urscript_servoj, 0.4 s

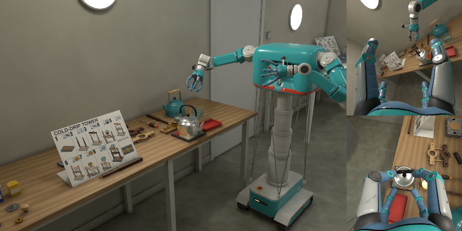R joints 42 65 -27 106 -123 72 -14, 572 -361 316, 66 9 -75, -41 -79 -46, 48, tips 0 -31 124, 31 0 123, 0 31 123, -30 0 123. L joints 40 46 -24 132 -115 43 -80, 424 61 446, 43 -89 -14, -90 -43 -1, 126, tips 0 73 123, 73 0 123, 0 -73 123, -73 0 123. Torso joints 505. Base. Camera 1990 932 864, -64 -68 -36, -71 70 -4
servoj([0.7382, 1.1405, -0.4678, 1.8518, -2.1390, 1.2510, -0.2501]) # right
rq_move(157) # right
set_thumb([0.000, -0.031, 0.124]) # right
set_index([0.031, 0.000, 0.123]) # right
set_middle([0.000, 0.031, 0.123]) # right
set_ring([-0.030, 0.000, 0.123]) # right
servoj([0.6950, 0.8055, -0.4207, 2.3047, -2.0038, 0.7441, -1.3956]) # left
rq_move(0) # left
set_thumb([0.000, 0.073, 0.123]) # left
set_index([0.073, 0.000, 0.123]) # left
set_middle([0.000, -0.073, 0.123]) # left
set_ring([-0.073, 0.000, 0.123]) # left
set_torso([0.505])
set_base([0.000, 0.000, 0.0000])

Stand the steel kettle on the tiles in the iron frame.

servoj([0.7355, 1.1401, -0.4682, 1.8478, -2.1395, 1.2464, -0.2539]) # right
set_ring([-0.031, 0.000, 0.123]) # right
set_base([0.000, 0.000, -0.0005])
